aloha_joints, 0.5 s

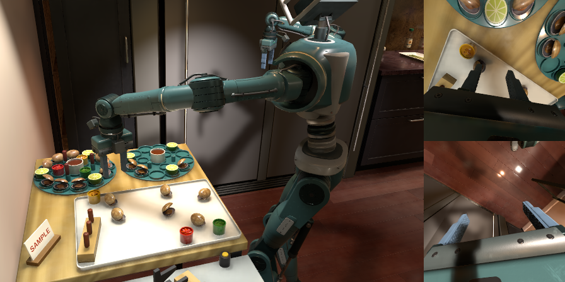R joints 42 97 -28 114 -79 101 -159, 324 -451 258, 0 0 -100, 0 100 0, 110. L joints 98 62 -117 64 -78 74 -24, 498 518 95, 0 0 -100, -40 -92 0, 50. Torso joints 454. Base. Camera -159 1307 671, 36 -83 -42, -91 -41 4
[1.709, 1.086, -2.041, 1.120, -1.355, 1.294, -0.427, 0.45, 0.735, 1.700, -0.481, 1.992, -1.374, 1.764, -2.776, 1.00, 0.454, 0.000, 0.000, 0.000]

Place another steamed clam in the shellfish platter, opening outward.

[1.632, 1.112, -2.029, 0.989, -1.322, 1.261, -0.543, 0.45, 0.735, 1.700, -0.481, 1.992, -1.375, 1.764, -2.776, 1.00, 0.454, 0.000, 0.000, 0.000]
